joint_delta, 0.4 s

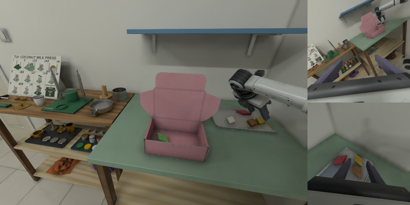R joints 95 63 -93 74 -133 100 97, 502 -656 64, -1 -70 -71, -100 2 0, 60. L joints -32 43 75 123 124 -85 122, 318 375 154, 66 -68 -33, -76 -59 -28, 128. Torso joints 199. Base. Head -17 28. Camera 157 -27 396, 84 -26 -47, -29 -96 0

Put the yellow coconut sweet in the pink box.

R475504496462496451489496 B500500500
